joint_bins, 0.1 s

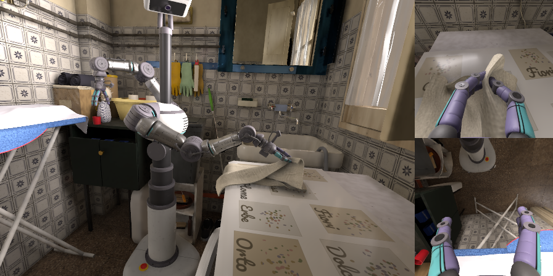R joints 151 -7 60 71 -22 -87 -31, 271 53 244, 0 0 -100, 0 100 0, 83, tips 0 -50 96, 8 49 97, -8 49 97. L joints -56 -7 -8 62 16 55 -98, -551 194 96, -88 13 -45, 17 98 -5, 1, tips 0 10 96, 8 0 98, -8 -4 96. Torso joints 273. Camera -350 893 316, 13 -96 -23, -99 -15 5

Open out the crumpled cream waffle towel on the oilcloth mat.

128 128 128 128 128 128 128 255 128 128 128 128 128 128 128 128 128 126 127 131 115 127 114 129 0 128 128 128 128 128 128 128 128 128 128
